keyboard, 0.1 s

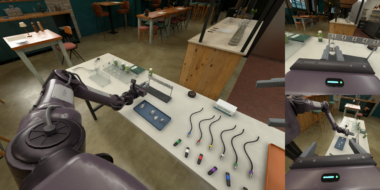R 313 211 202, -85 38 37, 33 -16 93, 110. L 26 518 668, 55 12 82, 83 -1 -56, 19. Camera 606, 0 68 73, 100 0 0

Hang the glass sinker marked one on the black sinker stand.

L> d1 w3 x4
